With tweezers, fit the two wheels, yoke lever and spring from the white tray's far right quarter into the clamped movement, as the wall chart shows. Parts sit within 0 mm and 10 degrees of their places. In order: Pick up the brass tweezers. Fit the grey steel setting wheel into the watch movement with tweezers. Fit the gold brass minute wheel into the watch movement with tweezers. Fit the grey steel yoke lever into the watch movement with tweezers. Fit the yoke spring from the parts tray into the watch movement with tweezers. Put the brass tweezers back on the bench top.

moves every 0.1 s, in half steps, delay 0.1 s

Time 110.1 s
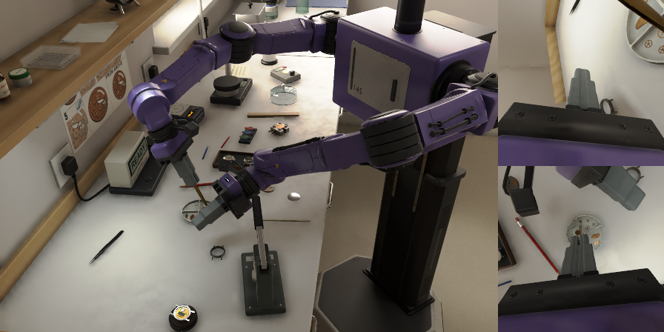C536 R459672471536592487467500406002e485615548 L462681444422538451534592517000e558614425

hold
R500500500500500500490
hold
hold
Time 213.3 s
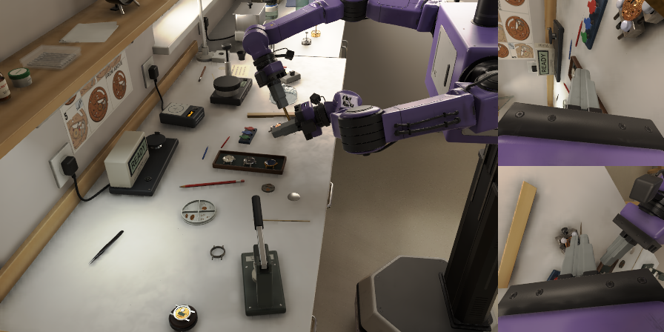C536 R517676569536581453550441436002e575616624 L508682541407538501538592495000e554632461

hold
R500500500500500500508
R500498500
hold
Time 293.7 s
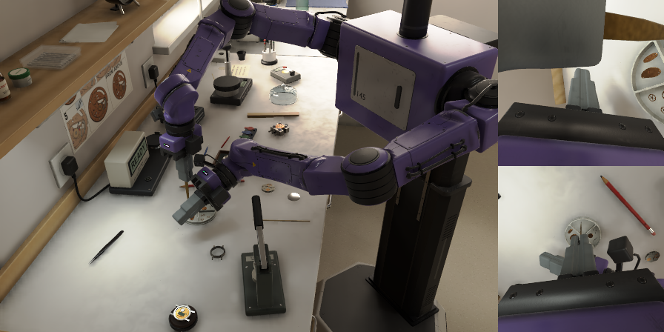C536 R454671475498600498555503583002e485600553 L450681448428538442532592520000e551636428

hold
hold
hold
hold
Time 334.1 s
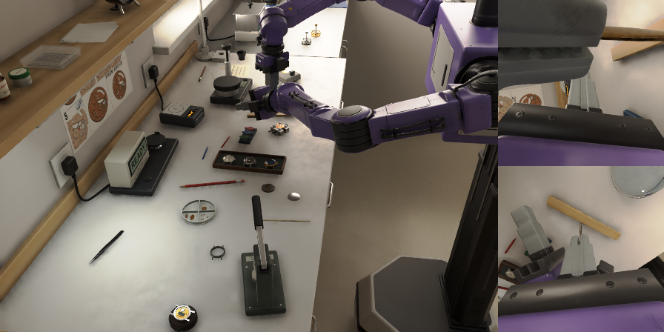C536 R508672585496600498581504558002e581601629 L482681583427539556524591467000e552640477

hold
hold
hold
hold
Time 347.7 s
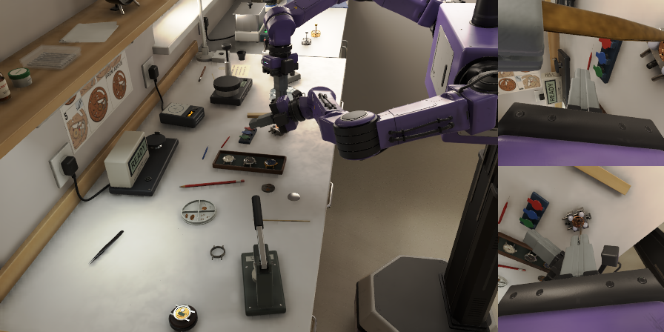C536 R515667567501599489584505554002e579600625 L492680552409539516536591482000e552635462

hold
hold
R500496500
R500492500
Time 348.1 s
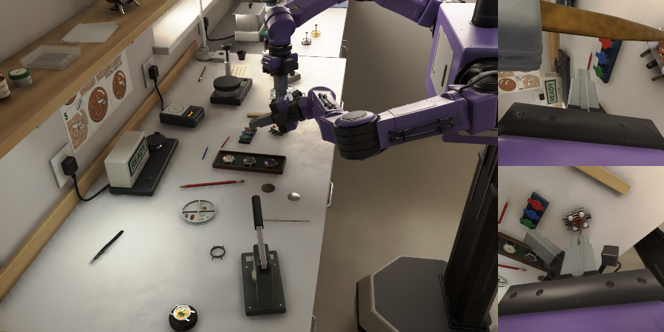C536 R515667567501599489584505554002e579600625 L492680552409539516536591482000e552635462

hold
hold
hold
hold
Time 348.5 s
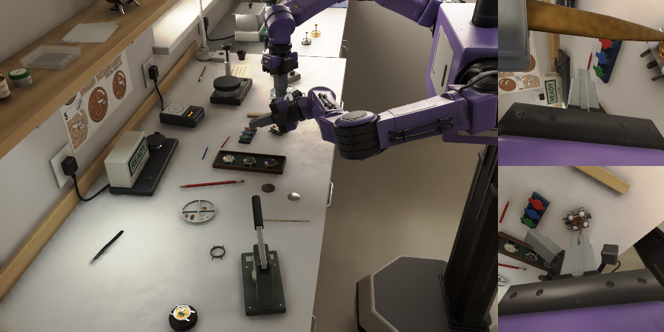C536 R515666567501599489584505554002e579599625 L492680552409539516536591482000e552635462

hold
R500504498500500500490
R500506498
R500508498
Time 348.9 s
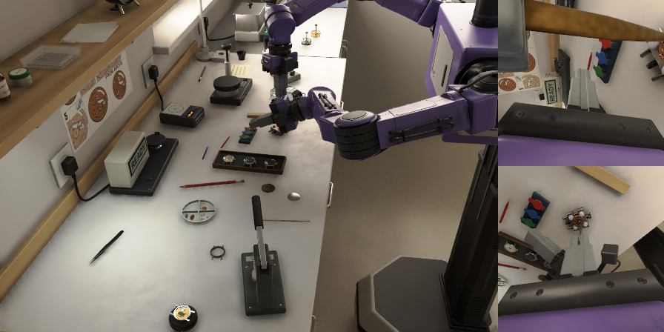C536 R515666567502599489584505554002e579600625 L492680552409539516536591482000e552635462

hold
R500502500
hold
hold
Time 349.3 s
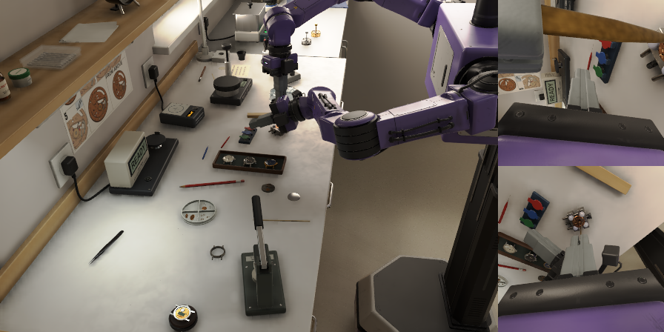C536 R515667566502599489584505554002e579600625 L492680552409539516536591482000e552635462

hold
hold
hold
hold
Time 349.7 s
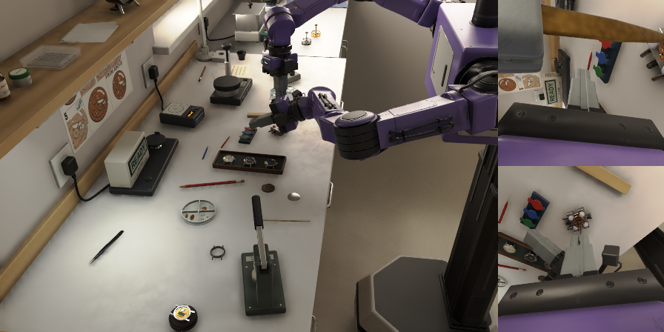C536 R515667566502599489584505554002e579600625 L492680552409539516536591482000e552635462

hold
R502500500502498502500
hold
hold
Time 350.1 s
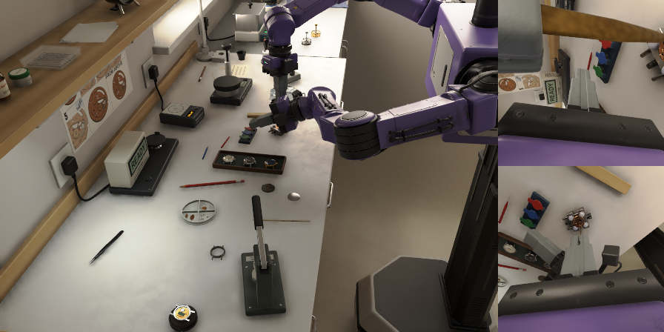C536 R515667567501599489584505554002e579600625 L492680552409539516536591482000e552635462

hold
hold
hold
hold
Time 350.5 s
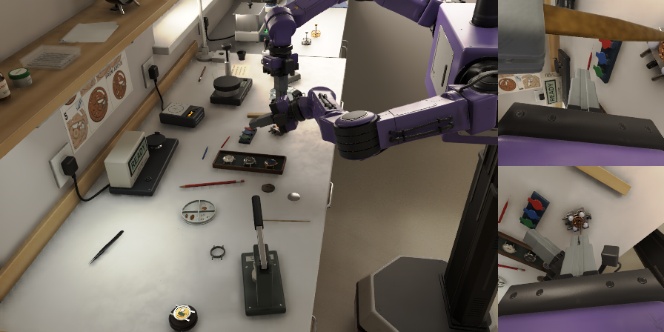C536 R515667567501600490584505555002e579600625 L492680552409539516536591482000e552635462

hold
hold
R500502500
hold
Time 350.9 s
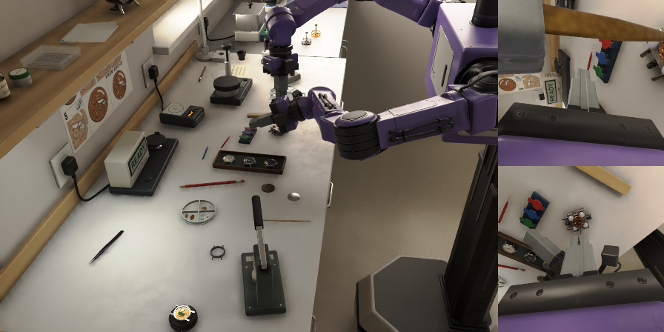C536 R515667567501600490583505555002e579600625 L492680552409539516536591482000e552636462

hold
hold
hold
hold
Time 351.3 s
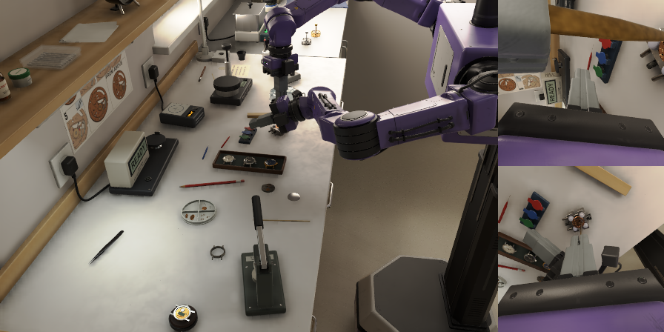C536 R515667567501600490583505555002e579600625 L492680552409539516536591482000e552635462

hold
hold
R502500498
R502500498500500498500
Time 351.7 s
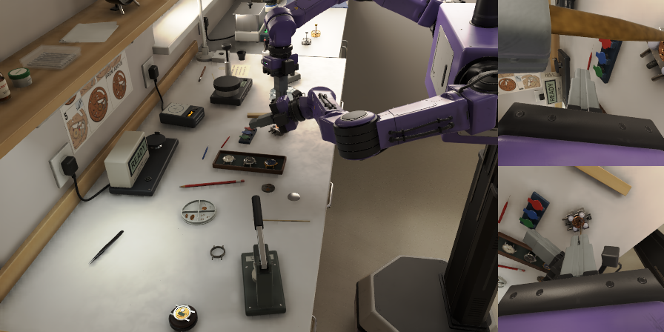C536 R515667567501600490583505555002e579600625 L492680552409539516536591482000e552636462

hold
hold
hold
hold
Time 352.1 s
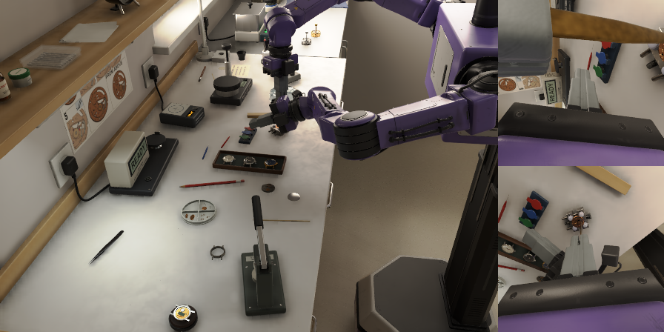C536 R515667566502599490584504555002e579600624 L492680552409539516536591482000e552635462

hold
hold
hold
hold
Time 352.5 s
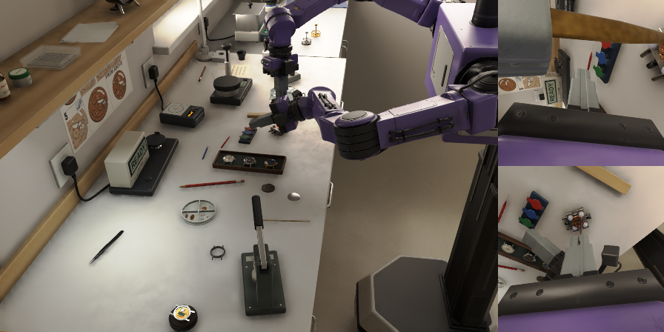C536 R515667566502599490584504555002e579600624 L492680552409539516536591482000e552635462

R500500500498498500500
hold
hold
hold
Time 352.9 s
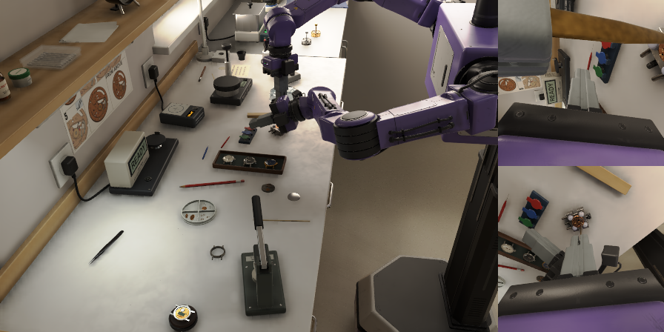C536 R515667566502599489583504555002e579600624 L492680552409539516536591482000e552636462

hold
hold
hold
hold
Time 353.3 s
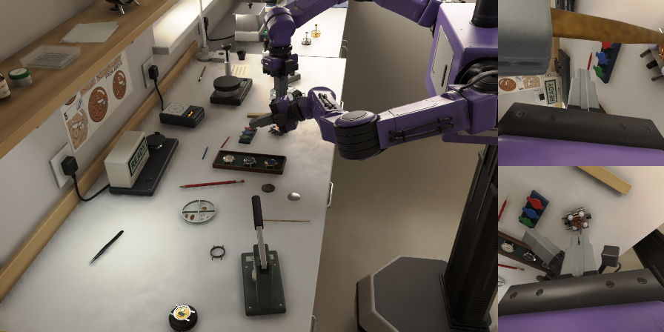C536 R515667566502599489583505556002e579600625 L492680552409539516536591482000e552635462

R500498500
R500496500
hold
hold
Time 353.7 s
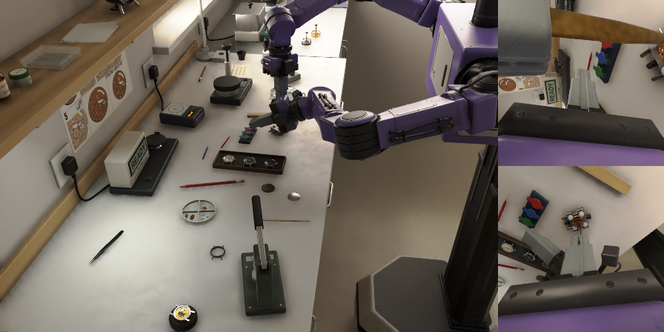C536 R515667566502599489583505556002e579600625 L492680552409539516536591482000e552636462

hold
hold
hold
hold
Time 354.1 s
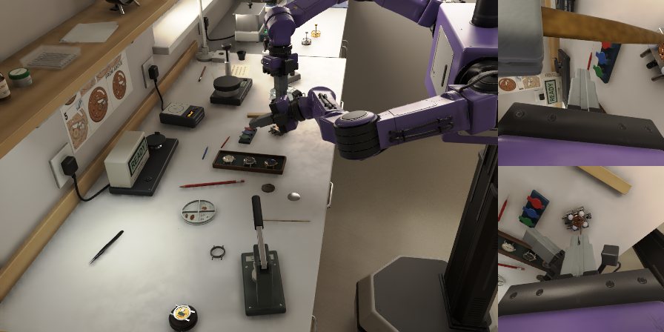C536 R515667566502599489583505556002e579600625 L492680552409539516536591482000e552635462

hold
R500500498502486500507
R502500496506474502500
R502498494508462502500
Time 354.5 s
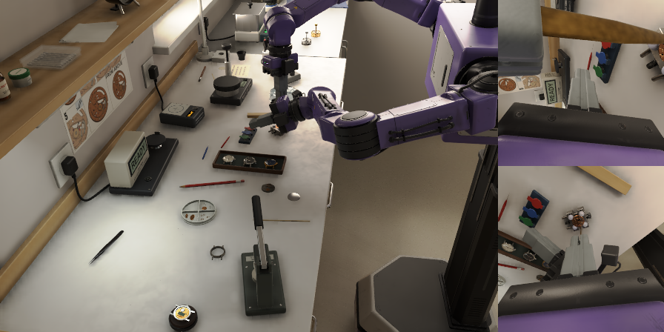C536 R515667566502599490581504558002e579600624 L492680552409539516536591482000e552635462

R502498492508460504500
R500498494506470502500
R500500498504482502500
R500500500
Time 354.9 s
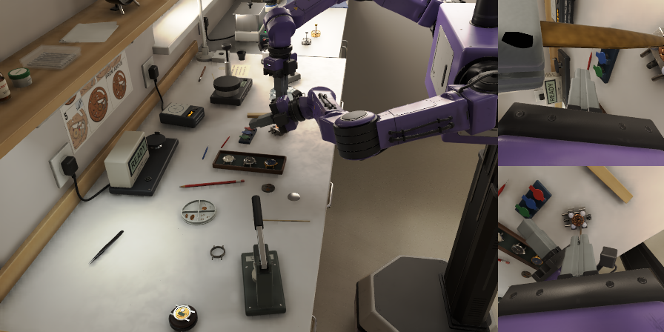C536 R515666565502600494570503571002e578599622 L492680552409539516536591482000e552635462

hold
hold
hold
hold
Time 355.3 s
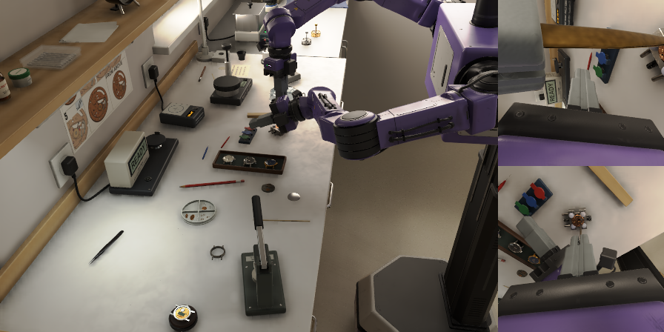C536 R515666565502600495568503574002e578598621 L492680552409539516536591482000e552635462

hold
hold
hold
hold
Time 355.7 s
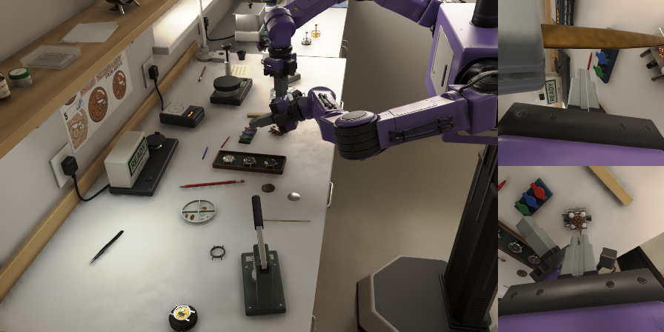C536 R515666565502600495568503574002e578598621 L492680552409539516536591482000e552636462

R500500498
R500502498502502498500
hold
hold
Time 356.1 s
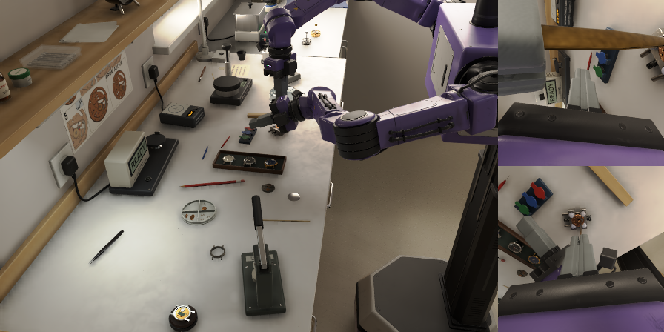C536 R515667565502600495568502573002e578599621 L492680552409539516536591482000e552635462

hold
hold
hold
hold
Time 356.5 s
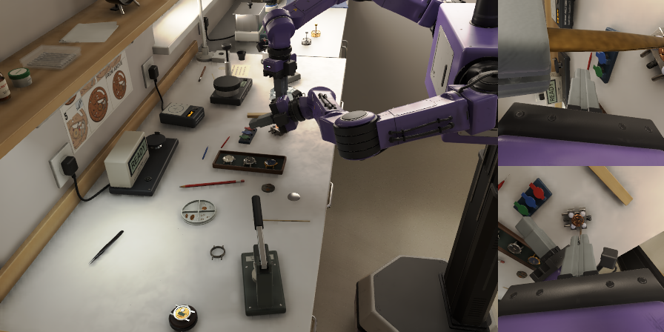C536 R515667565503600495568501573002e578599620 L492680552409539516536591482000e552635462

hold
hold
R500500500500502500500
hold
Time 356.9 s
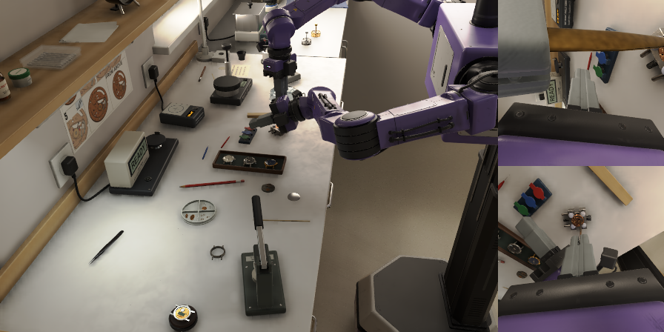C536 R515667565503600495568501573002e578599620 L492680552409539516536591482000e552636462

hold
hold
hold
hold
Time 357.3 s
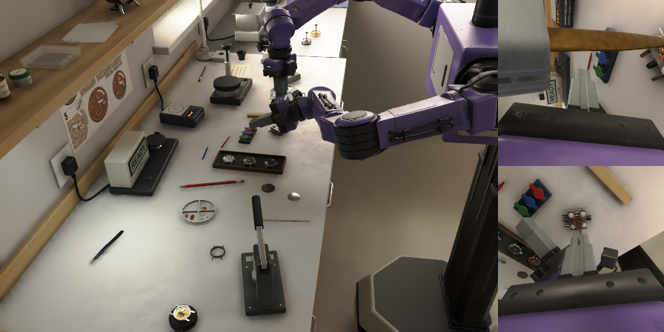C536 R515667565503600495569501572002e578599620 L492680552409539516536591482000e552635462

hold
hold
hold
R500500502498498500500
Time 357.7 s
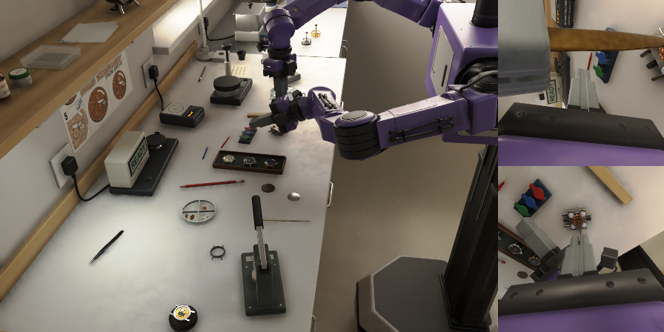C536 R515667565503600495569501572002e578599620 L492680552409539516536591482000e552636462

hold
hold
hold
hold
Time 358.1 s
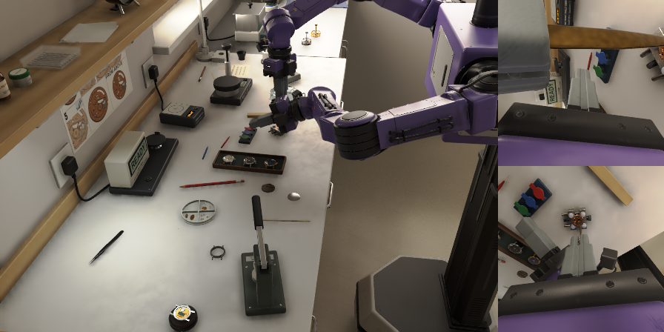C536 R515667565503600494568502573002e578599621 L492680552409539516536591482000e552635462

hold
hold
hold
hold
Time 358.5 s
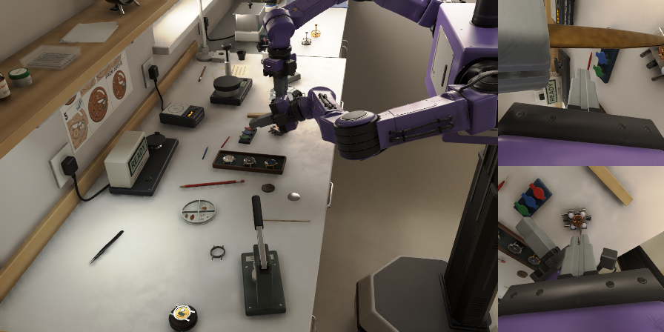C536 R515667565503600495568502573002e578599621 L492680552409539516536591482000e552636462

R500500500500498500500
hold
hold
hold
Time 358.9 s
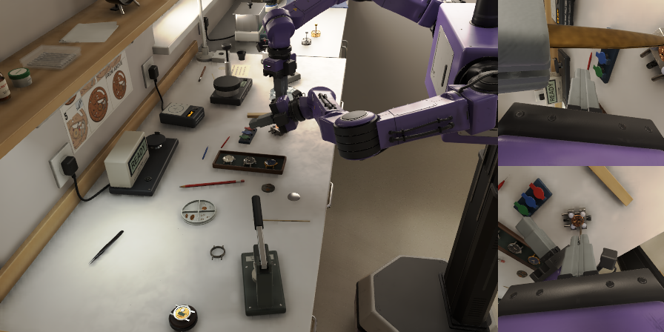C536 R515667565503600495568502573002e578599621 L492680552409539516536591482000e552635462

hold
hold
hold
hold
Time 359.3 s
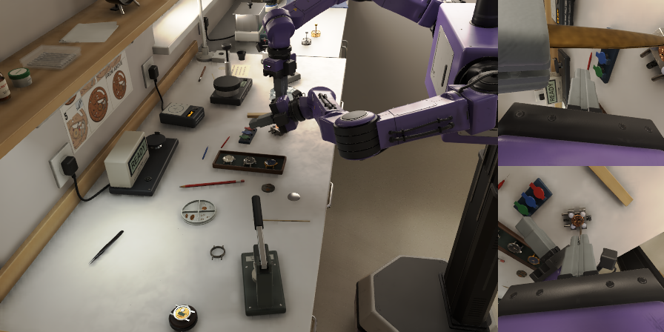C536 R515667565503600495568502574002e578599621 L492680552409539516536591482000e552636462

hold
R498500500500498498500
hold
hold
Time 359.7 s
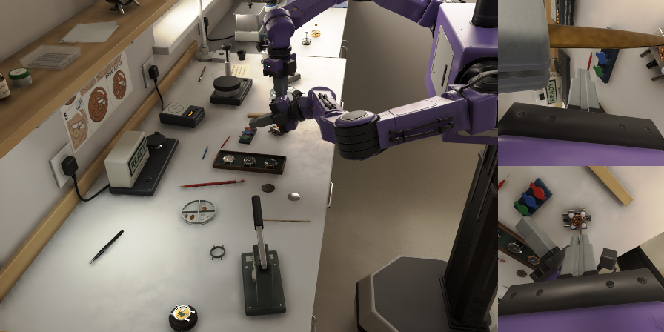C536 R515667565503600495568502574002e578599621 L492680552409539516536591482000e552636462

hold
hold
hold
hold
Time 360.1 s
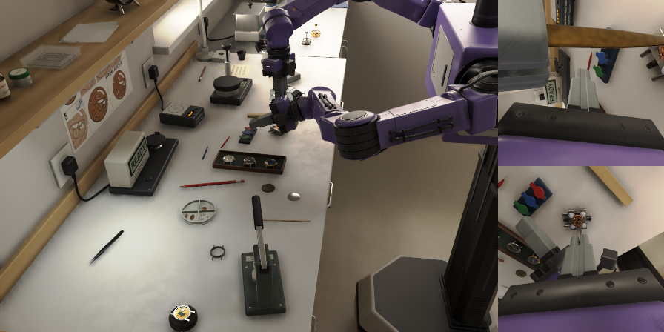C536 R515667565504600495567501574002e577599620 L492680552409539516536591482000e552635462

hold
R502500500
R502500502498502502500
hold
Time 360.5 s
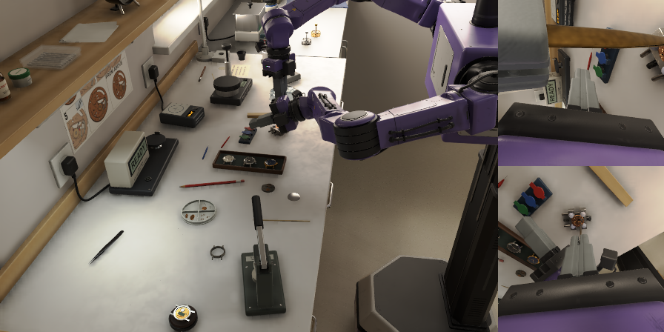C536 R515667565504600495567501574002e578599621 L492680552409539516536591482000e552635462

hold
hold
hold
hold
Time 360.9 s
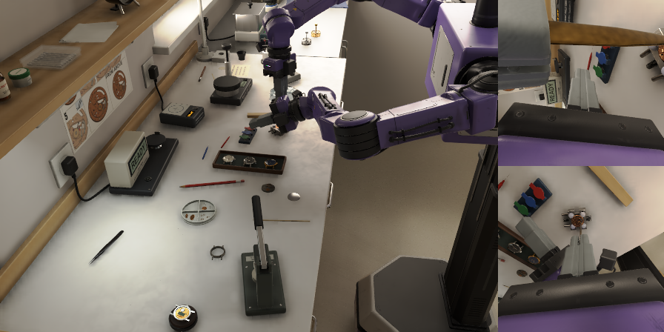C536 R515667566503600494568503573002e578599622 L492680552409539516536591482000e552636462

hold
hold
hold
hold
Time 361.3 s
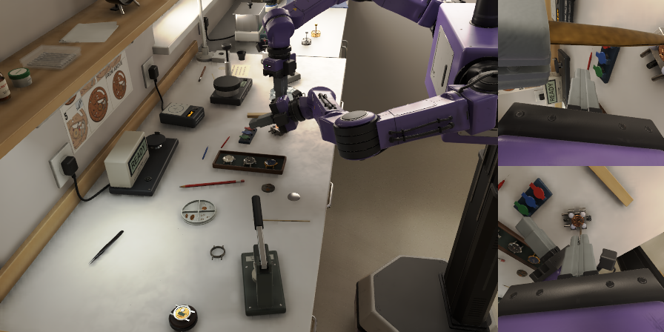C536 R515667566503600494568503573002e578599622 L492680552409539516536591482000e552635462

R498500502498502498500
hold
hold
R500500500
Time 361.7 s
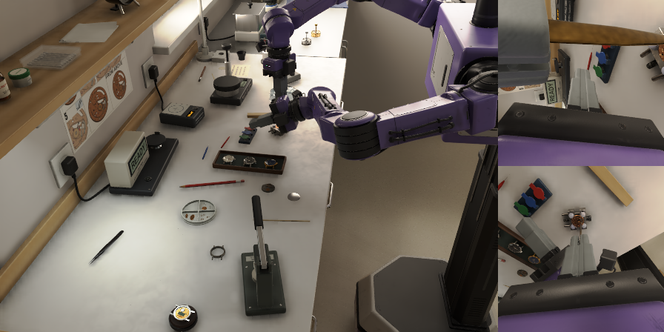C536 R515667566504600493568503573002e578599622 L492680552409539516536591482000e552635462

hold
hold
hold
hold
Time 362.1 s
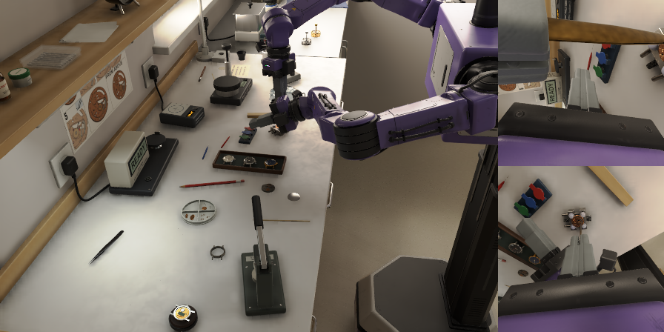C536 R515667566504600493568503573002e578599622 L492680552409539516536591482000e552635462

R500500500500500500504
hold
hold
hold
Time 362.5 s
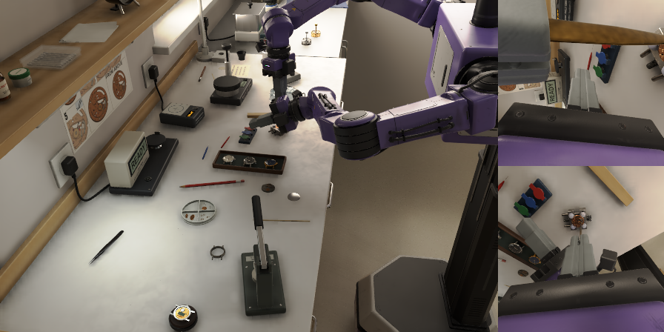C536 R515667566504600493568503573002e578599622 L492680552409539516536591482000e552635462

hold
hold
hold
hold
